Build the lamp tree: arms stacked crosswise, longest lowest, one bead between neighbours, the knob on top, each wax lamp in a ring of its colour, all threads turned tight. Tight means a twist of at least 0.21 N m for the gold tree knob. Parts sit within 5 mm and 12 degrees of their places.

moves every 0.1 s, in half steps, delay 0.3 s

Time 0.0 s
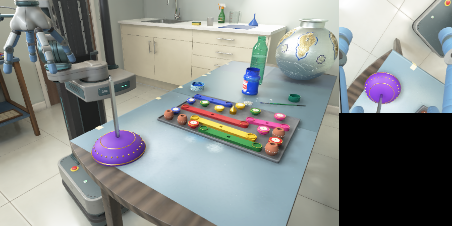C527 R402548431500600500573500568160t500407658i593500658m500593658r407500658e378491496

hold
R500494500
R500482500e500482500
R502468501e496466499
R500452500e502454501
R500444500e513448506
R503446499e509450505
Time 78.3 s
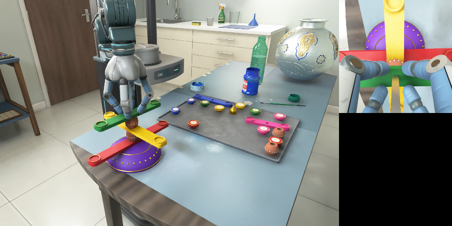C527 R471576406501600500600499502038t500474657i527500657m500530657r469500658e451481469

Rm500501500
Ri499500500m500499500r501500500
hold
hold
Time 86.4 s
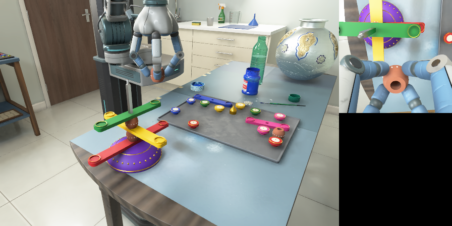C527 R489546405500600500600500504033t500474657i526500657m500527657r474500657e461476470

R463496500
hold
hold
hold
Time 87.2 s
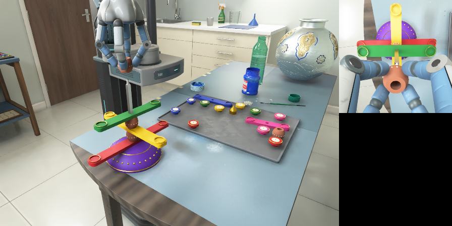C527 R471540405499600500600501502033t500474657i526500657m500527657r474500657e451474474

R502498501
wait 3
R501524503
R501546503
R499548502
R499542502
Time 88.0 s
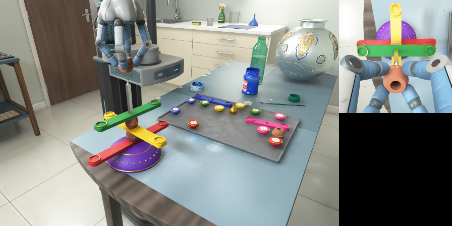C527 R471541405499600500600501502033t500474657i526500657m500527657r474500657e452474474

R499550502
R500566500
R500582500
R500588500
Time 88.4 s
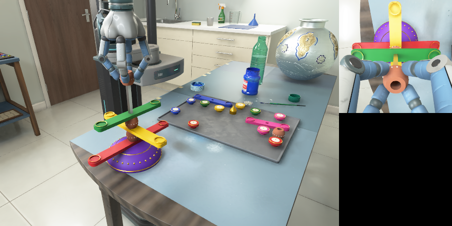C527 R471550405499600500600501502033t500474657i526500657m500527657r474500657e451475474

R500570500e499522487
R500546500
R499522502499500497500
hold
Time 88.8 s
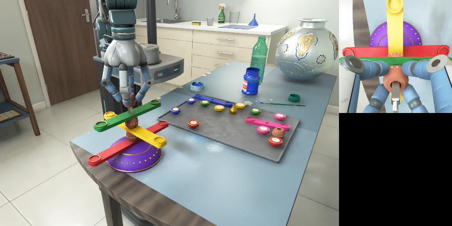C527 R471568405499600501600501502033t500474657i526500657m500527657r474500657e452478470

hold
hold
Rt500504499i494500498m500494498r506500498
Rt500501500i499500500m500501500r499500500
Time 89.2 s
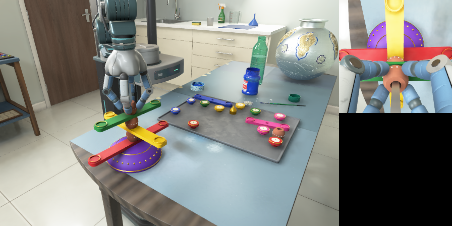C527 R471572405500600500600500502034t500474657i527500657m500527657r474500657e451480469

Rt500498500i502500500m500502500r498500500
Rt500496500i504500500m500504500r496500500
Rt500493500i507500500m500506500r493500500
Rt500493500i507500500m500506500
Rt500496500i504500500m500504500
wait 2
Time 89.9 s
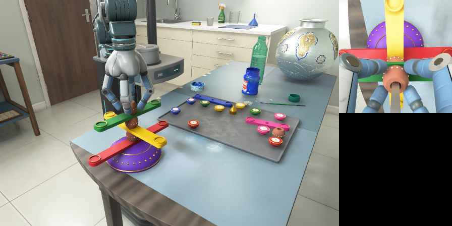C527 R471572405500600500600500502045t500468657i532500657m500532657r468500657e451480469

hold
R500464500
R500426500
R500394500
R505384504500502500500
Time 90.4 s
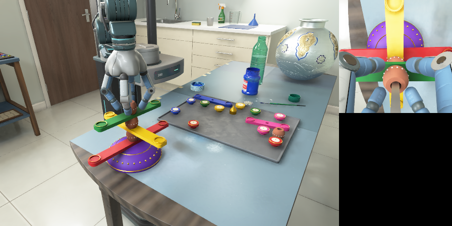C527 R471572405500600500600500502050t500466657i534500657m500535657r465500657e451480469

R523400529502512501500
R546432558502522501500
R567478584502532501500
R577514597502540501500
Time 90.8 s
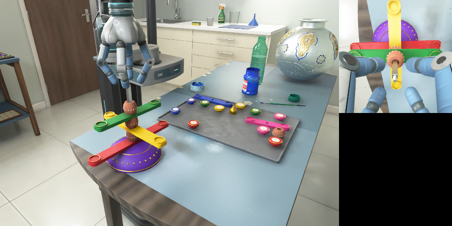C527 R471553406500600499600500501050t500466657i534500657m500535657r465500657e450475474

R580534600500542500500
R580540600500540500500
R579544602503540499500
R577546601503540499500
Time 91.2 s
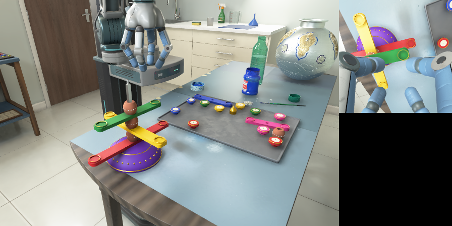C527 R484546421500600500598500479050t500466657i534500657m500535657r465500657e452470485

R578548599501540498500
R578548599501540498500e521506511
R578550599503540499500
R576552600501540498500
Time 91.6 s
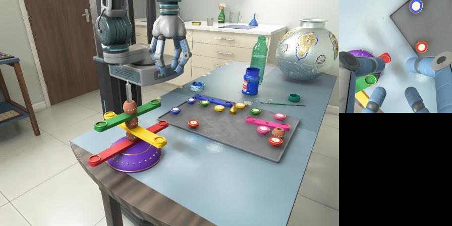C527 R502556445499600499586500448050t500466657i534500657m500535657r465500657e454468493

R579554597501538498500
R577554597501538498500
R577554597503538499500
R577556597503538499500e572522510
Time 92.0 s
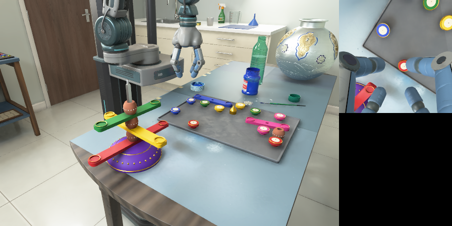C527 R519566466499600499567500426050t500466657i534500657m500535657r465500657e460469494

R575560596501538498500
R573564597501538498500
R573568591502536496500e591530516
R567572584502532496500
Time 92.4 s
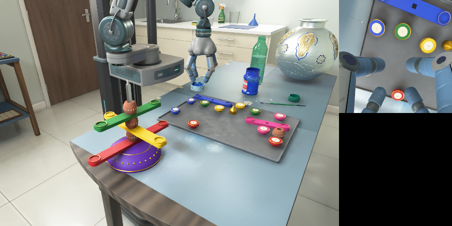C527 R535578486499600500543500410050t500466657i534500657m500535657r465500657e474472495

R550568562501524498500
R532558539501516498500
R515534517
hold
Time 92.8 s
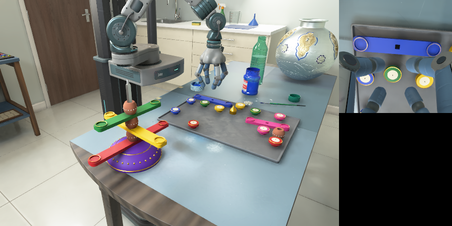C527 R549592504499600500520500402050t500466657i534500657m500535657r465500657e493478499

hold
hold
R500500500500500500500
R502516501
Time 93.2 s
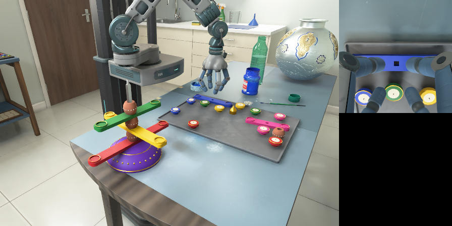C527 R551598508500600500515500401050t500466657i534500657m500535657r465500657e500483501

R506544500500502500500
R508560501
R504556502
R500538500
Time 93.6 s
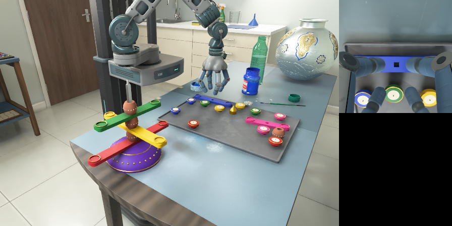C527 R551599508500600500515500401050t500466657i534500657m500535657r465500657e501483501

hold
hold
hold
Rt500505500i495500500
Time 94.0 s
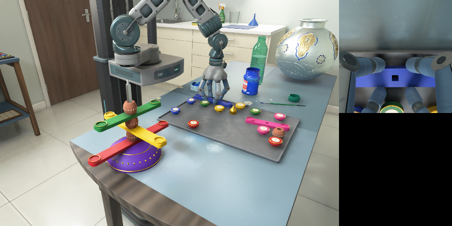C527 R552611508500600500514500401050t500466657i535500657m500535657r465500657e507489502

hold
Rt500499500i499500500
Rt500503498i494500497m500490497r509500497
Rr510500497
Rt500505499i494500498
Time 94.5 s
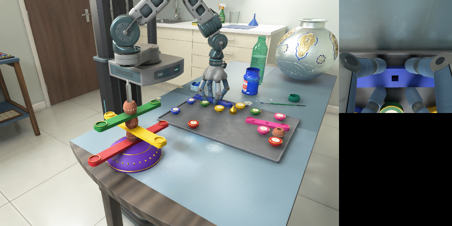C527 R552611508500600500514500401047t500469658i532500658m500535657r465500657e507489502

Rt500504500i494500499m500494499r506500499
Rt500504499i493500498m500494498r506500498
Ri492500498m500492498r507500498
R500498500t500505498i491500497m500491497r508500497
R497472497t500506498i490500496m500490496r510500497
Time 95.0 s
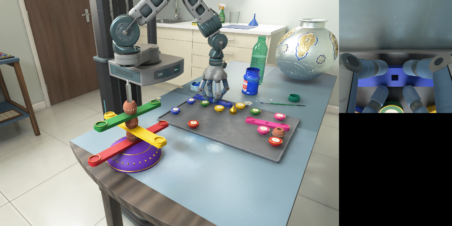C527 R552610508500600500514500401039t500471656i529500656m500529656r471500656e507489502

R491440490i489500495m500489495r511500496
R473418465500502500500t500507497i487500495m500487495r512500495
R452416437t500508496i486500494m500486494r513500494
R436422420t500509496i485500494m500485494r515500494
R430430413499502502500t500510496i484500493m500484493r516500493
